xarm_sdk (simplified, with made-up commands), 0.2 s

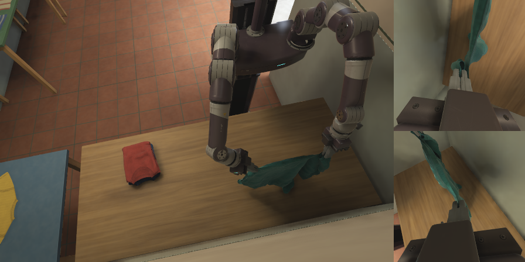R 605 -189 1191, 24 67 -70, 94 -34 -1, 3. L 605 127 1197, 32 -3 -95, -95 -2 -32, 5. Base. Camera 813 -404 2073, -44 1 -90, 18 98 -7
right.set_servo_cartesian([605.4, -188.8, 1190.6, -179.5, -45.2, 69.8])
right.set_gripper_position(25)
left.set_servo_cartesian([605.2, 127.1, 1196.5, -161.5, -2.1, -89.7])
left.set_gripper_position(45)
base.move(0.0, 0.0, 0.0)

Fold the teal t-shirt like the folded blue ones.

right.set_servo_cartesian([586.7, -189.8, 1166.9, -179.6, -44.5, 70.4])
right.set_gripper_position(0)
left.set_servo_cartesian([588.4, 126.6, 1174.3, -166.2, -1.8, -89.5])
left.set_gripper_position(39)
base.move(0.1, 0.0, 0.0)
